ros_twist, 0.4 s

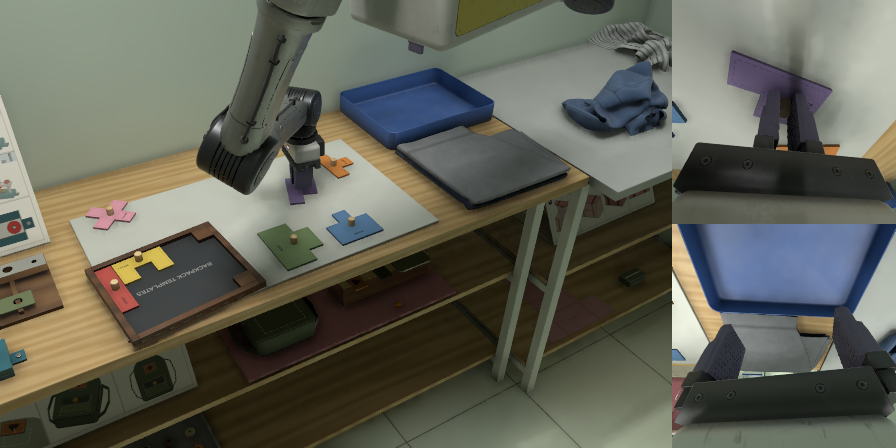R 351 -400 211, 0 0 -100, 0 -100 0, 94. L 329 32 32, 0 0 -100, 93 -38 0, 12. Base. Camera -581 831 826, 57 -56 -60, -70 -71 1

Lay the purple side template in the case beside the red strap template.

right_twist: {linear: {x: 0.000, y: 0.000, z: 0.000}, angular: {x: 0.00, y: 0.00, z: 0.00}}
right_gripper: {position: 0.094}
left_twist: {linear: {x: -0.005, y: 0.017, z: 0.075}, angular: {x: 0.00, y: 0.00, z: -0.12}}
left_gripper: {position: 0.000}
cmd_vel: {linear: {x: 0.000, y: 0.000}, angular: {z: 0.000}}
